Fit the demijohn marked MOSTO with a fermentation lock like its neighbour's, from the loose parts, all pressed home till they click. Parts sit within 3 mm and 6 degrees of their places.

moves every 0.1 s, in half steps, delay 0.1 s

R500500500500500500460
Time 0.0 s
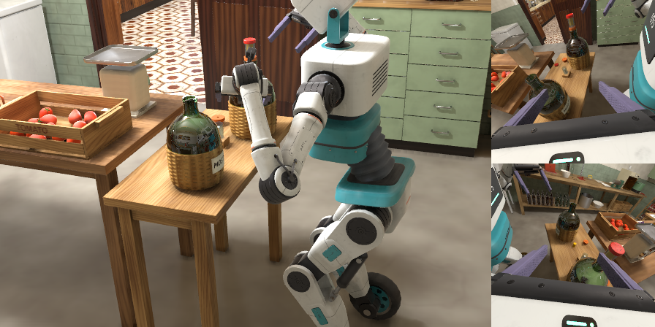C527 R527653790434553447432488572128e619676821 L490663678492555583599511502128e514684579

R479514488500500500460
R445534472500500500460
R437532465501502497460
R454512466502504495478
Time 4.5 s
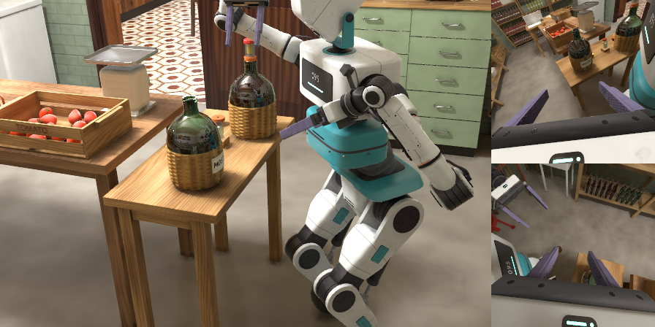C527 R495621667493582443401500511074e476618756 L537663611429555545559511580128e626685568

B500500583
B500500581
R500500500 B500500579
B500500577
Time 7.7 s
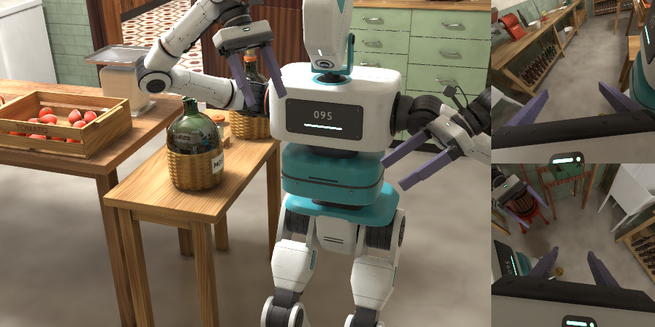C527 R508621560532582453418500443074e436619612 L576663545418555488493511599128e674684575

B500500495
B499500488
B500500480
B500500473
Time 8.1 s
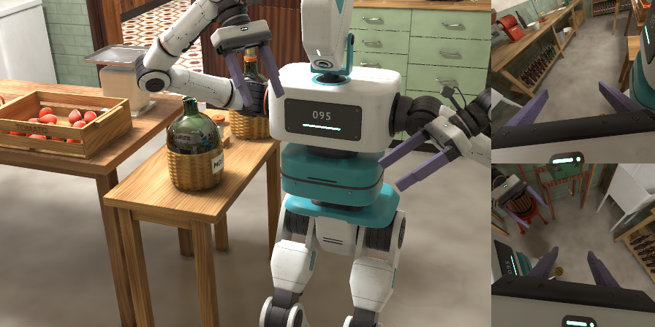C527 R506621562531582452416500446074e436619616 L573663545417555490496511599128e672684572

B500500466
L498500501 B500500458
R498500501 B501500452
B501500446
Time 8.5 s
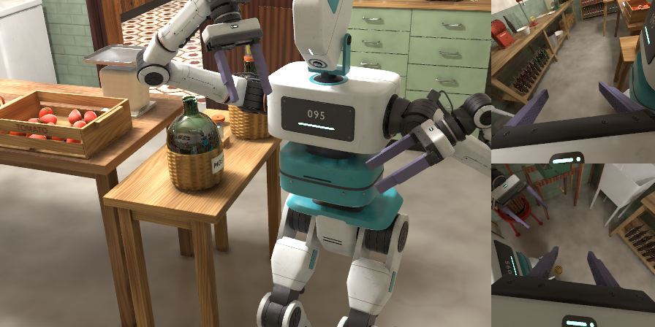C527 R497621569524582448410500457074e434619631 L562663544417555501508511599128e664684558

B500500441
B500500435
B500500431
B500500427
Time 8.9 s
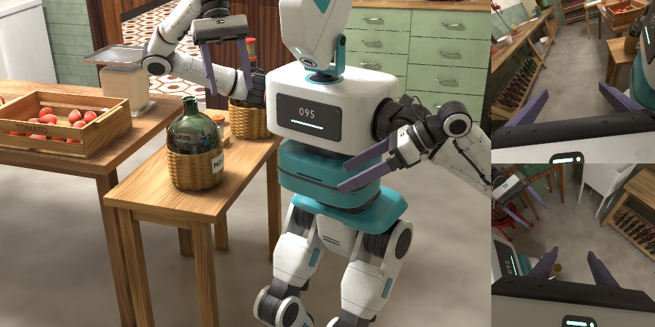C527 R484621584512582444402500478074e436619655 L541663545419555519530511595128e646684539

B500500424
B500500421
B500500419
B500500417
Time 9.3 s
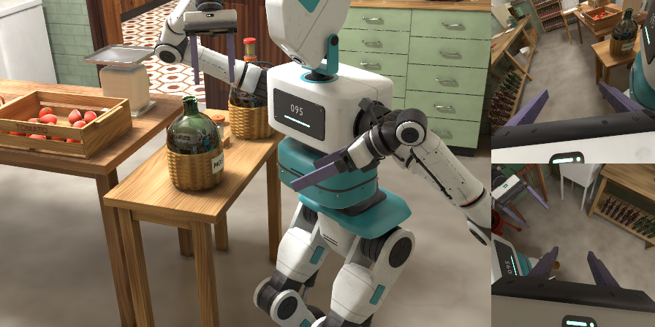C527 R473621604498582443400500502074e444619684 L520663552426555538552511585128e621684520

R501500503500502500500 B500500417
B500500417
R500500500 L500500500 B500500418
B500500420
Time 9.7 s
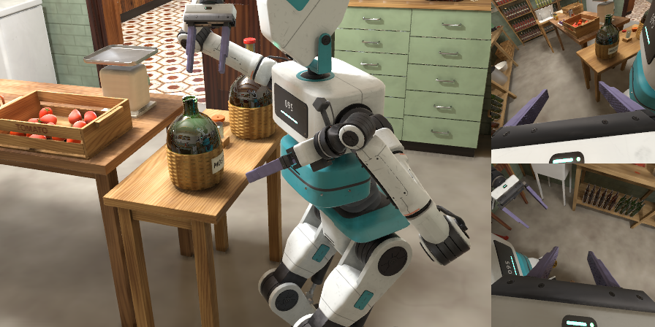C527 R469621624485582444403500525074e460619711 L502663563436555554569511571128e590684508

B500500422
B500500424
B500500428
B500500432
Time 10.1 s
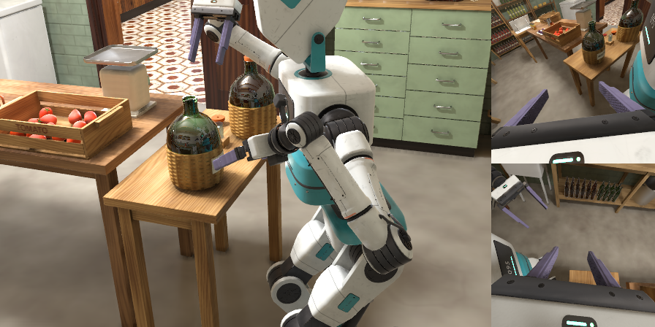C527 R468621647472582450413500549074e480619731 L485663579452555568585511551128e560684504

B500500437
B500500442
B500500448
R500500498 B500500455
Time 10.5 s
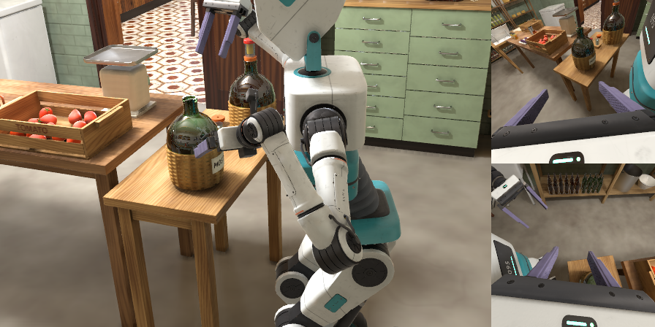C527 R472621662463582456423500563074e498619744 L477663592464555575593511536128e536684506

B500500461
B500500468
B500500475
R500500500500498500500 B500500482
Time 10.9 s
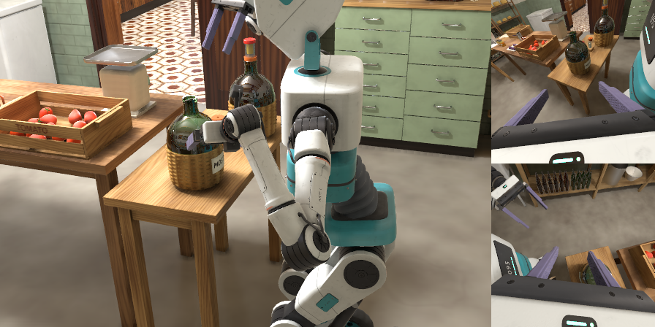C527 R474621669460582459429500570074e509619749 L473663600471555578596511527128e523684509

R500500498 L502500498 B500500490
hold
hold
hold
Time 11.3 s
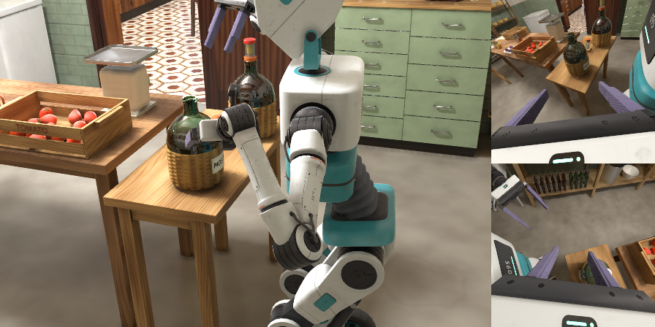C527 R475621670459582459429500570074e511619750 L473663600472555579596511526128e521684510

hold
R484510521
R466520547
R452530568
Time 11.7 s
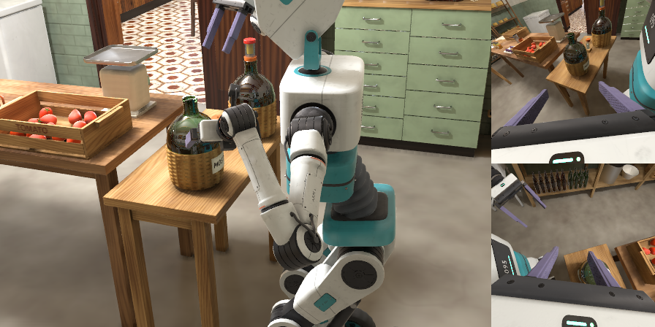C527 R470624677460582459429500570074e512622753 L473663600472555579596511526128e521684510

R444538580
R440546582500504500500
R438548583500506502500
R440552582500508502500
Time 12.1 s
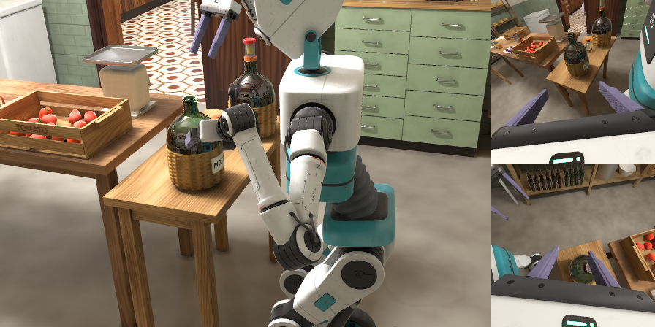C527 R456634694458581460430500572074e516633760 L473663600472555579596511526128e521684510

R442556582500510502500
R444560580500510502500
R445562575500510500500
R449568575500510500500
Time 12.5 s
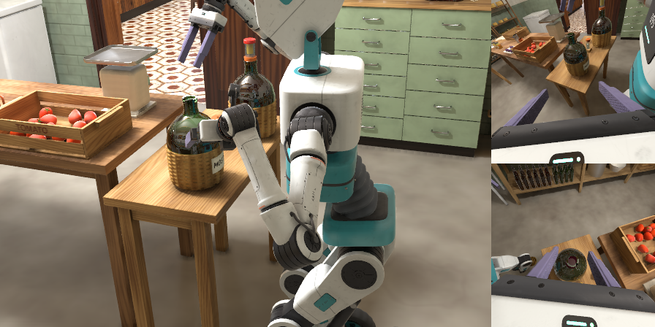C527 R445645710456581462435500576074e521642765 L473663600472555579596511526128e521684510

R448570573500510502500
R452574570500510502500
R454578568500512502500
R457584563498512502500
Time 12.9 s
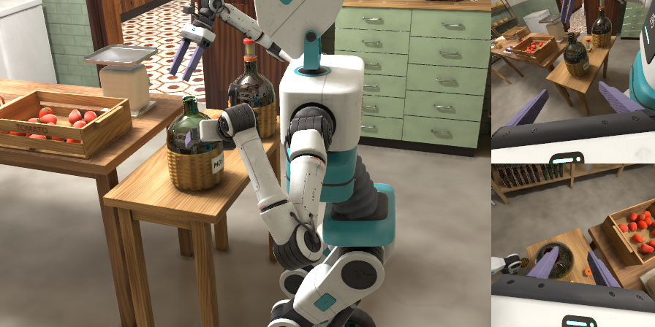C527 R434662725452581465441500581074e525650768 L473663600472555579596511526128e521684510

R460586560498510502500
R464590558500510502500
R467594553500510502500
R472598546500510502500
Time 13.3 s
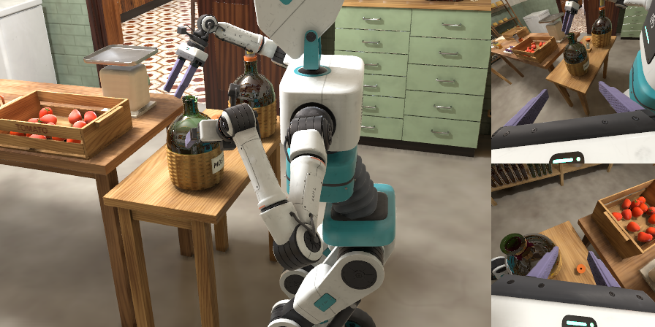C527 R425684739449580469448500585074e529658769 L473663600472555579596511526128e521684510

R473600542500510502500
R478604537500510502500e513526502
R484606532500510502500
R487606527500510502500
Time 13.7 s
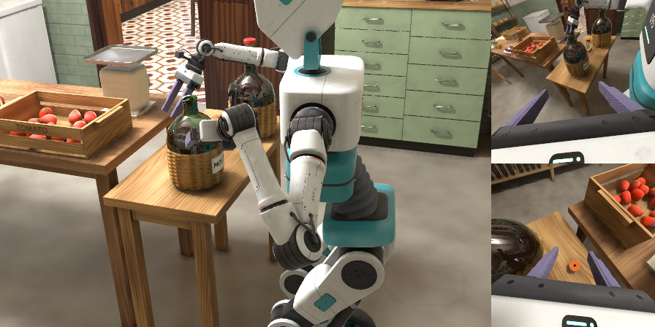C527 R421704745446579472453500588074e531664769 L473663600472555579596511526128e521684510

R490606522498510500500
R495594515498508500500
R498578509500506502500
R499556504
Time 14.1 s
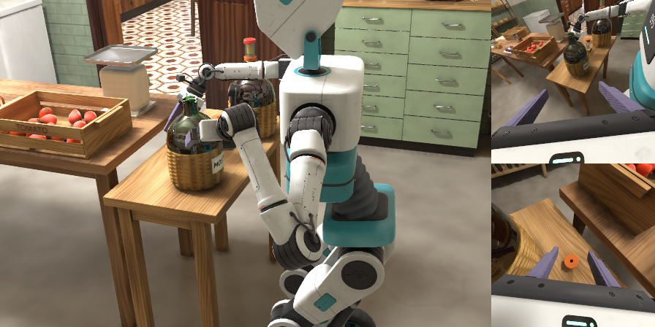C527 R420727749444579474459500591074e533671768 L473663600472555579596511526128e521684510

R500538500
R502520500
hold
hold
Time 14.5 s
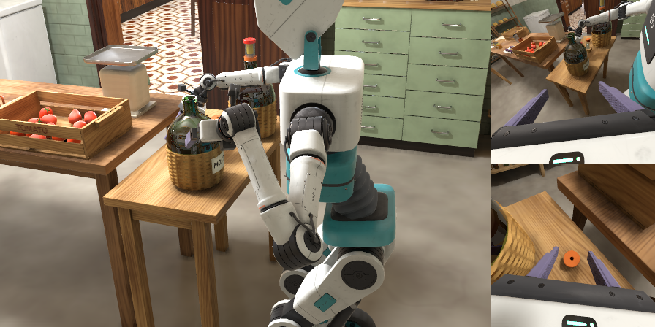C527 R420730749444579475459500591074e533673768 L473663600472555579596511526128e521684510

hold
hold
R498518500
R498538500500502500500
R500542498
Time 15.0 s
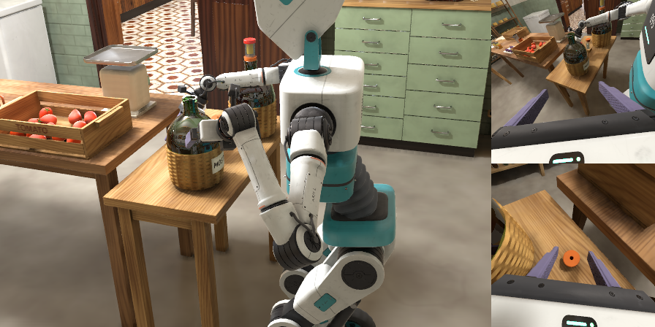C527 R420736749444579475459500591074e532674767 L473663600472555579596511526128e521684510

R500528498
R500518500
R500512500
hold
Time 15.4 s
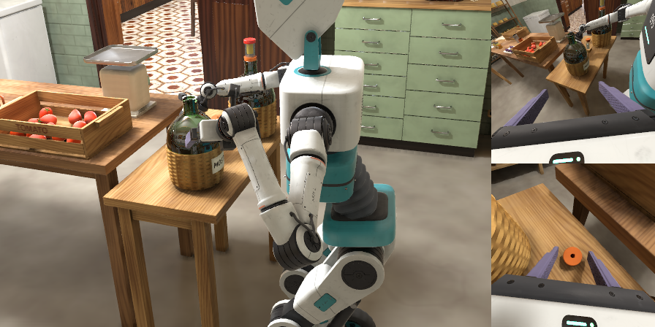C527 R420739749444579475460500591074e532676766 L473663600472555579596511526128e521684510

hold
R500498500500500500464
hold
hold
hold
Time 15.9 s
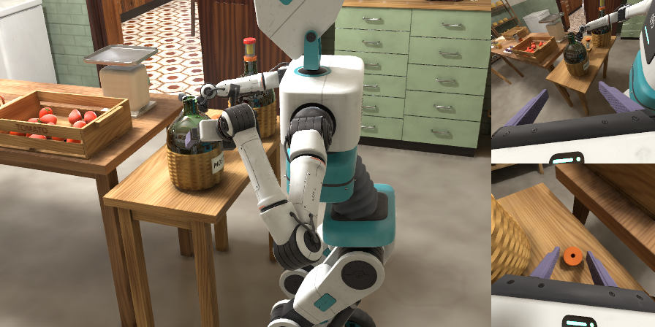C527 R420739749444579475460500591045e532676766 L473663600472555579596511526128e521684510

hold
hold
hold
hold
R500486500
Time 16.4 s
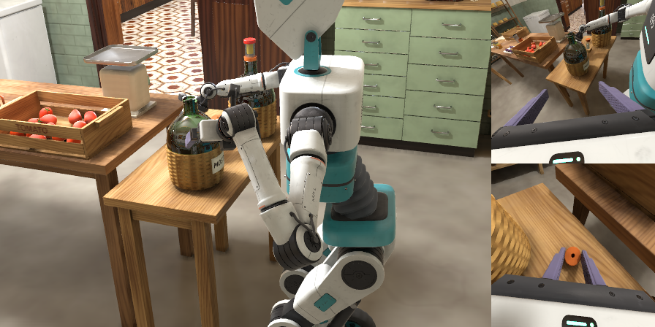C527 R420739749444579475460500591039e532676766 L473663600472555579596511526128e521684510

R500468500
R502442502500502500500
R508420500500506500500
R516404501500508500500
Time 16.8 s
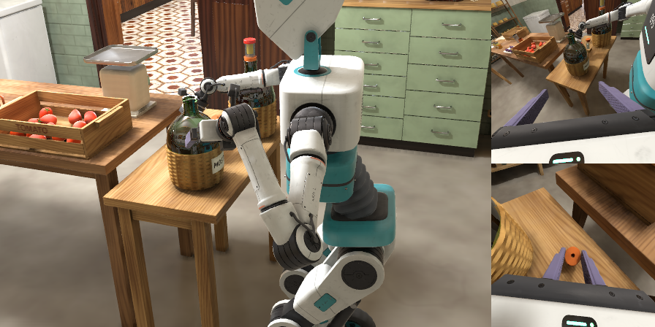C527 R420727749443579476462500592039e534672768 L473663601472555579596511526128e521684510

R526396499500508498500
R533394494500508498500
R538398487500508500500
R543402482498508500500
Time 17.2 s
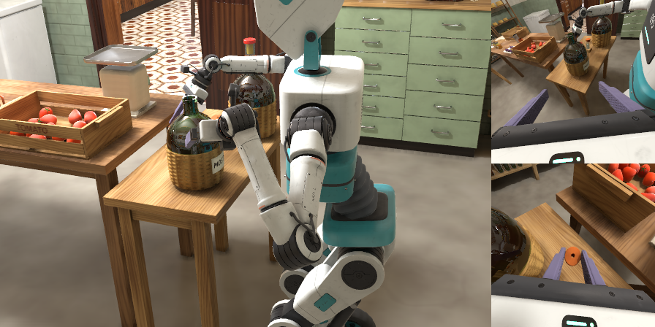C527 R427705748442579481468499595039e540663772 L473663600472555579596511526128e521684510

R547402477498508500500
R549406470500508500500
R554412461500508498500e521468506
R557418455500508498500
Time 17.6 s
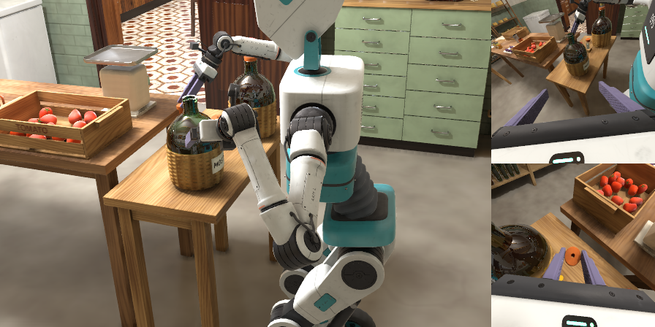C527 R437686743440579484473499596039e546657774 L473663600472555579596511526128e521684510

R560424448498506498500
R560432440498506498500
R561438434500508498500
R561444424500506500500
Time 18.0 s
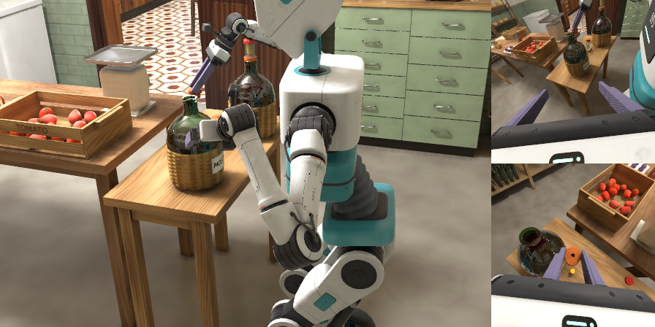C527 R450670732440579488480500598039e547652774 L473663601472555579596511526128e521684510

R558452420
R547462426498500498500
R531474435
R513486449
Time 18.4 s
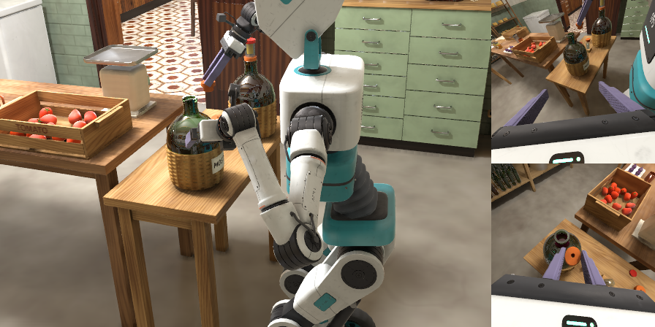C527 R462660716439579489482500598039e540648773 L473663600472555579596511526128e521684510

R497492464e466486490
R494496481
hold
hold
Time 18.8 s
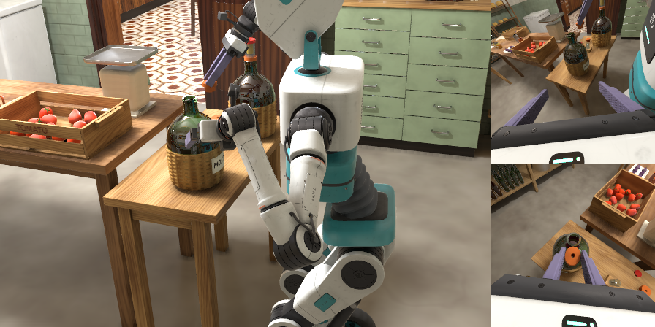C527 R462659710440579489482500598039e535647771 L473663600472555579596511526128e521684510

hold
hold
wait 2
R462502495
R429502489
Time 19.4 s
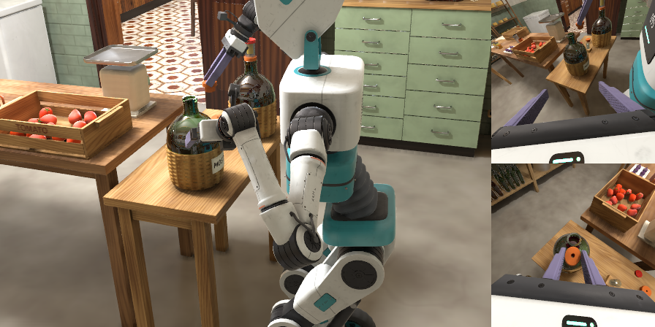C527 R459659709440579488482500598039e533647771 L473663601472555579596511526128e521684510

R424506486502500500500
R437508489
R460508493
R481510495
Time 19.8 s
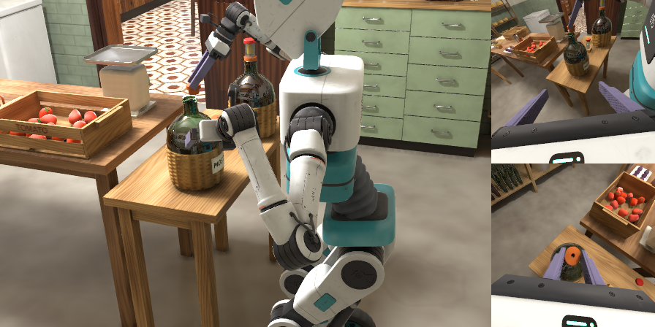C527 R446660707440579489482500598040e522647766 L473663600472555579596511526128e521684510

R494512499500504502500
R500514500500508502500
R500518500500516502500
R500518502500520500500
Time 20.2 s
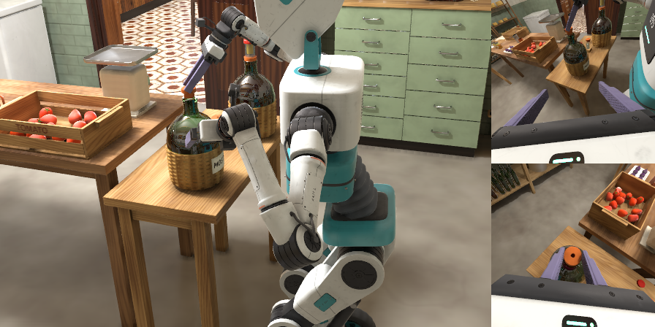C527 R445663707439579492486499599044e522648766 L473663600472555579596511526128e521684510

R500514502500514500492
hold
R500500500
hold
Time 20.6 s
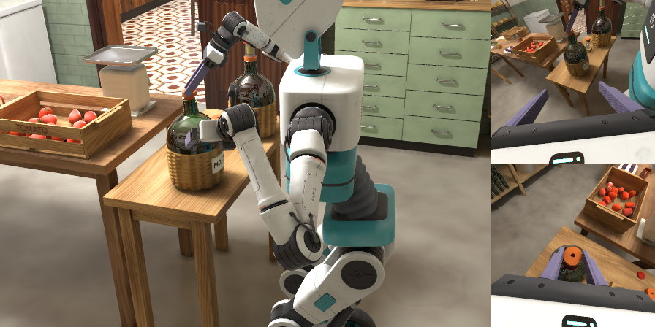C527 R445665707438578497495499600046e521648765 L473663600472555579596511526128e521684510

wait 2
R500506500
R500512500
R500520500
R500522500
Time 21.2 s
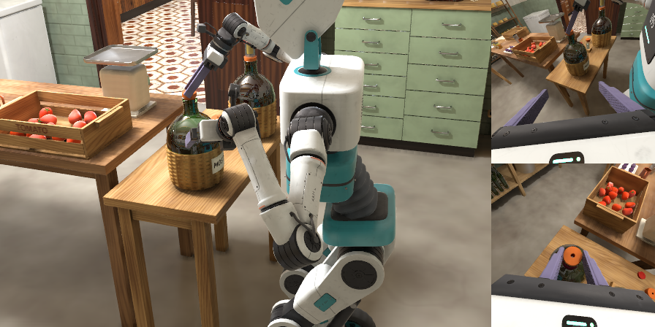C527 R445667707438578497494499600046e521649766 L473663600472555579596511526128e521684510

R500526500500500498500
R500532500
R500532500
hold
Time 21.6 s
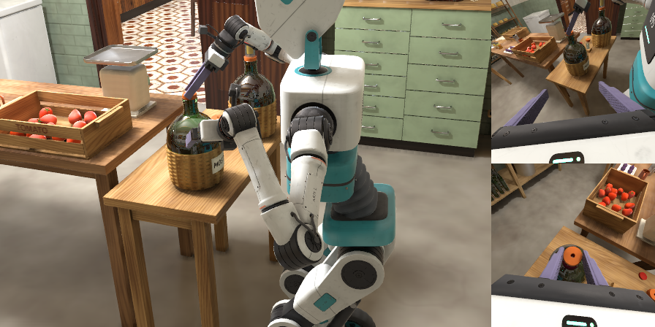C527 R445667707436577497495500600046e523650766 L473663600472555579596511526128e521684510

hold
R498514500501500496500
R498498500502500498500
R498494500
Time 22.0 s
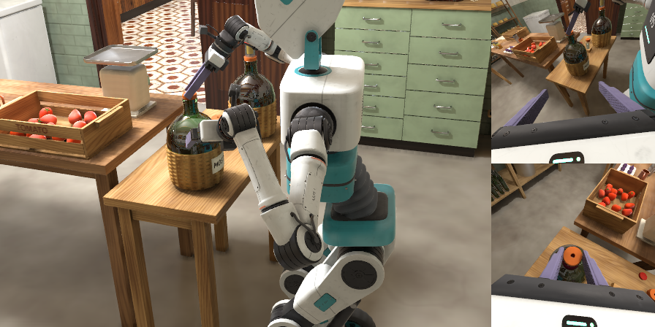C527 R445667707436577497495500600046e522650766 L473663600472555579596511526128e521684510

hold
hold
R498494500500500502500
hold
hold
R500500500500500500500
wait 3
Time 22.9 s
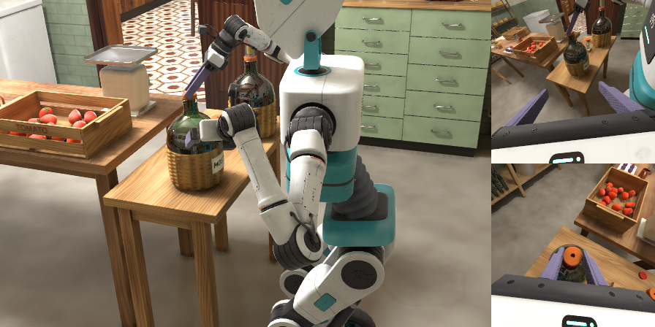C527 R445667707437577497495500600046e522650766 L473663600472555579596511526128e521684510

R500500500500500500524
hold
hold
hold
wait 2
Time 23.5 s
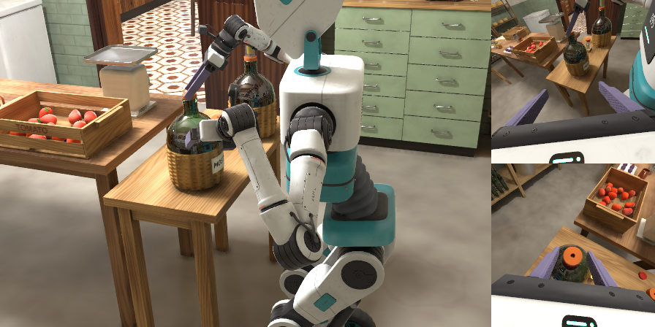C527 R445667707437577497495500600070e522650766 L473663600472555579596511526128e521684510

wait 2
R506484501
R515468505500502502500
R523462526500510502500
R526468552500520498500
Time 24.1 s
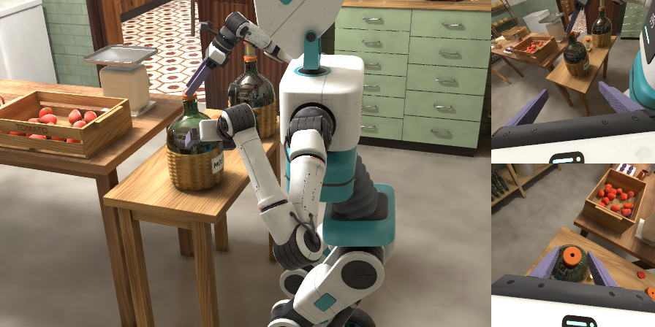C527 R447663708436577498496500600070e523648767 L473663600472555579596511526128e521684510

R513480579500528498500
R500500598499530496494
R495520605499532496500
R497536602500532498500
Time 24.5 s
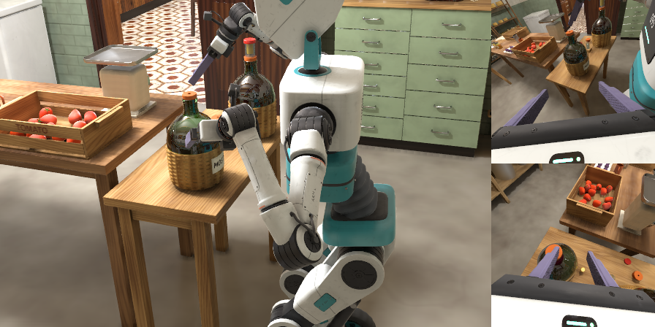C527 R449660726439578510517500599070e531648770 L473663600472555579596511526128e521684510

R503548595500532498500
R509556592500532498500
R512562587500532498500
R517566582500532498500
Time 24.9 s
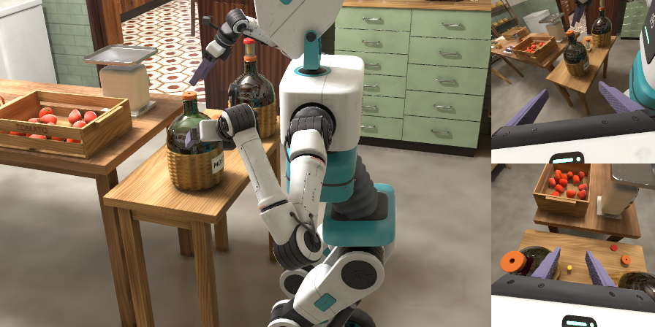C527 R450671747444579524540501592064e542652773 L473663600472555579596511526128e521684510

R520570576500532498500
R522574573500530500500
R523578569500530498500
R526578564500532498500
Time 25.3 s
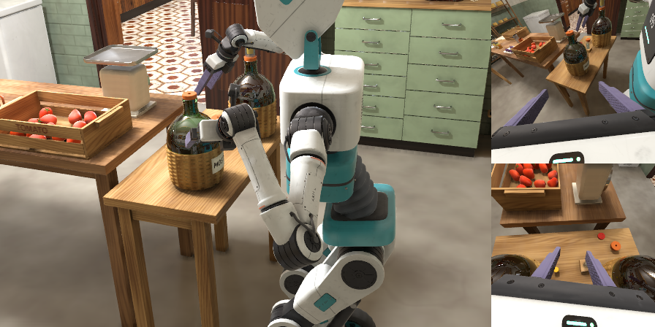C527 R454687764452580536560501580064e551655774 L473663600472555579596511526128e521684510

R527582558500532498500
R526584554500530498500
R522574543500526498500
R518562531500522498500
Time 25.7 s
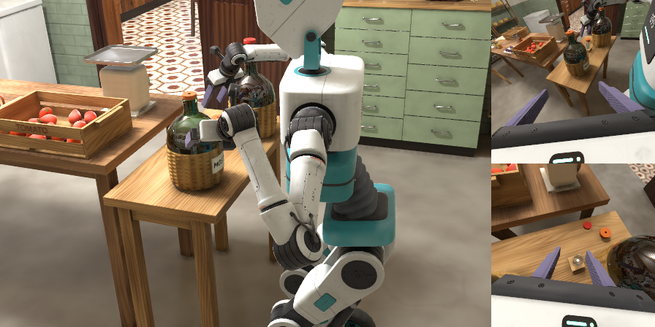C527 R460705776463581545577500563064e554657774 L473663600472555579596511526128e521684510

R509546517500512500500
R503534507500504500500
R503518504
hold
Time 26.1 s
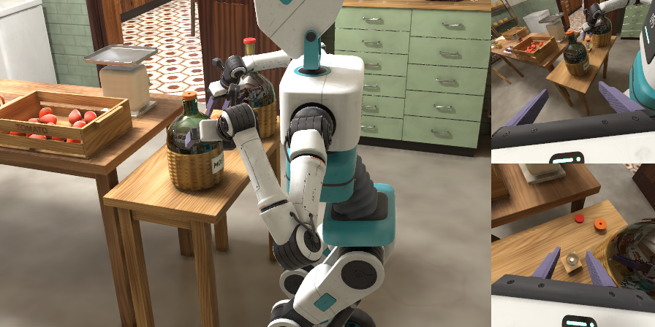C527 R462714780467582547582500557064e554659774 L473663600472555579596511526128e521684510

hold
hold
hold
R500528500
R502558500e500504500
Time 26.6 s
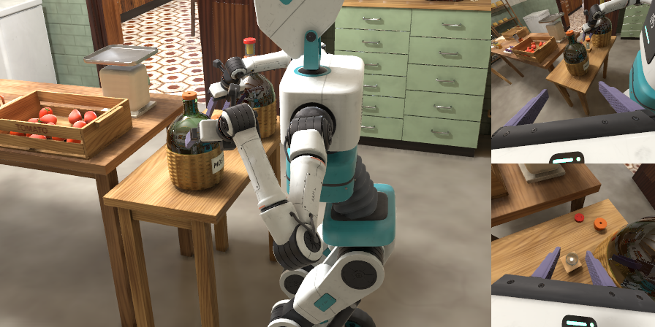C527 R462717780467581548582500557064e555659774 L473663600472555579596511526128e521684510

R502570500
R500562500498500500500
R502556500
R500542500
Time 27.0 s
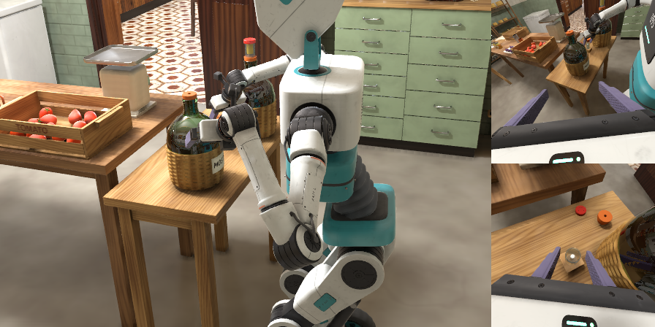C527 R462729780467582547582500557064e554661774 L473663600472555579596511526128e521684510

R500526498
R500514500
R500508500
hold
